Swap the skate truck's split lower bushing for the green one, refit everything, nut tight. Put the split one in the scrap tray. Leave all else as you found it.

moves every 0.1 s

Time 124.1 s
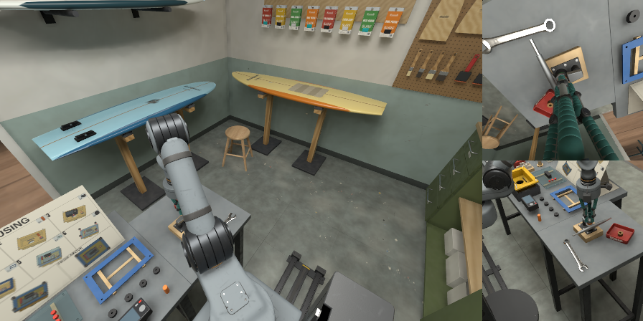C539 R436691388500600500474500404017e454570357

R501499500500501500540
R500498501500501500540
R499496500500500500540
R499492500500500500537
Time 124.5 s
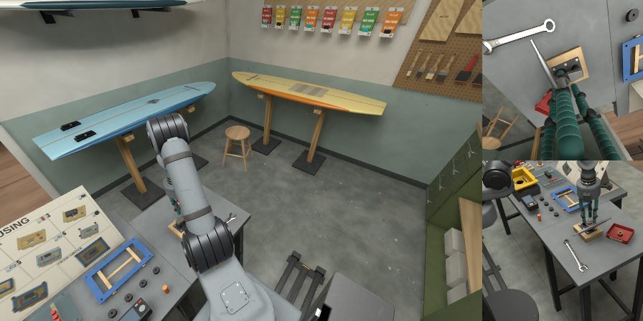C539 R436690388500600500472500404038e454569356

R500486500500499500500
R501475499500495500500
R502466496500489500500
R504467492500477500500
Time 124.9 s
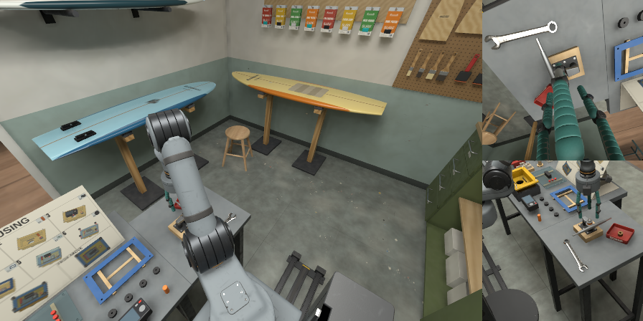C540 R437680387500600500480500402070e457564351

R507472488500466500500e518483484
R508476487500461500500
R509479488499462500500
R506484490499470500500
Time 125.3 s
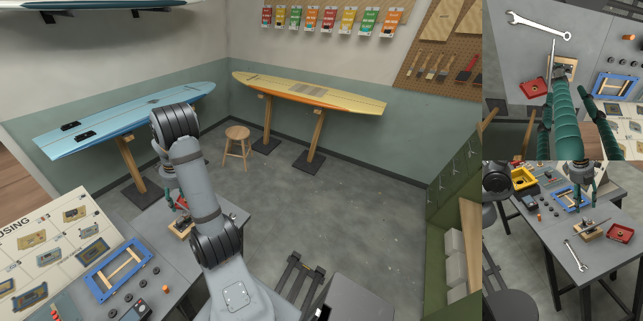C540 R439670383500600501526501404070e464557344

R503490493499481500500
R502496497499491499500
R501499500499497499500
hold
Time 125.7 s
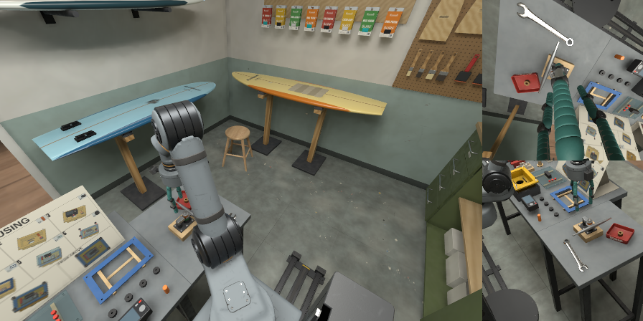C539 R441666380500600500550500413070e466556342

hold
hold
hold
hold
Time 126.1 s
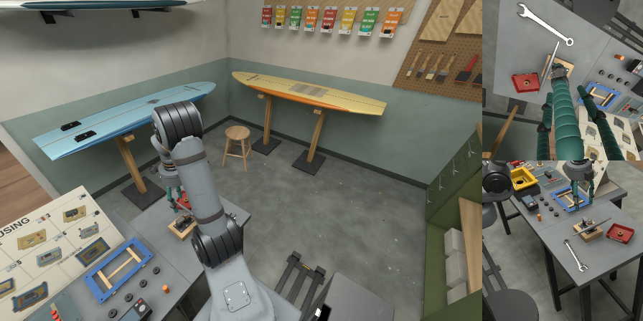C539 R441666381500600500550499413070e466556342

hold
hold
hold
hold
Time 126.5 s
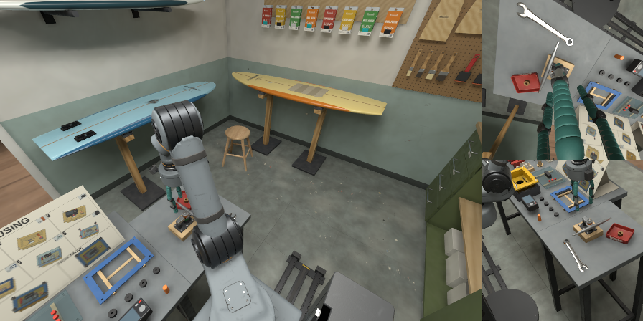C539 R441666381500600500550499413070e466556342

done
